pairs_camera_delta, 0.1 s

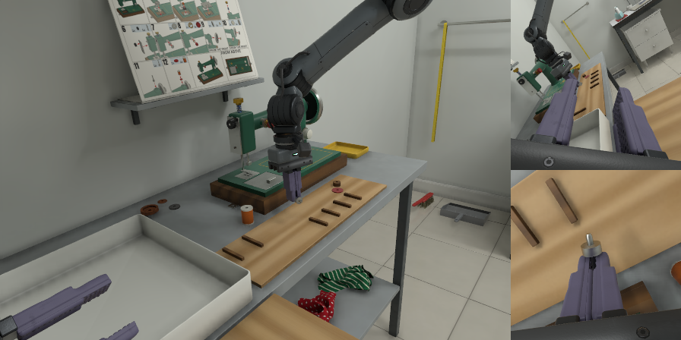R 93 61 878, 11 95 28, -88 23 -41, 4. L -130 126 317, 68 -31 67, 58 78 -22, 38. Base. Camera 449, -7 -93 -36

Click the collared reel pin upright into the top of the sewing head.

R: position x=+21 y=-36 z=+12 rotation rx=+6.0 ry=-1.9 rz=+3.2 grip=-4 | L: position x=+1 y=+0 z=+0 | base forward=+0 left=+0 turn_left=+0.0
